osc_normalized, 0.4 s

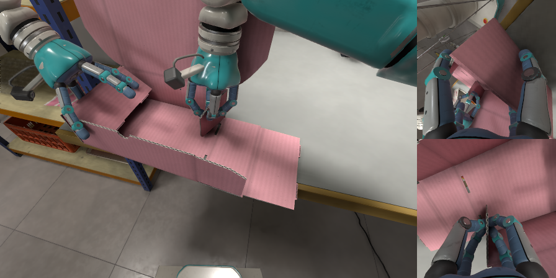R 422 5 831, -9 9 -99, 99 9 -8, 1, tips 0 -5 119, 9 0 120, 0 10 119, -7 0 118. L 429 194 843, -21 -60 -77, 24 73 -64, 126, tips 0 75 122, 75 0 122, 0 -73 123, -74 0 123. Base. Head 1 51. Camera 149 1 1091, 63 2 -78, 2 -100 0

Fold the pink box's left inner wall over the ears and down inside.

[0.000, 0.000, 0.000, 0.000, 0.000, 0.000, 1.00, 0.000, 0.000, 0.000, 0.000, 0.000, 0.000, 0.000, 0.000, 0.000, 0.000, 0.000, 0.000, -0.009, 0.026, 0.010, 0.100, 0.017, -0.087, -1.00, 0.000, -0.015, 0.006, -0.007, 0.000, 0.006, 0.000, 0.000, 0.000, 0.008, 0.000, 0.009, 0.000, 0.000, 0.000, 0.000, 0.000]
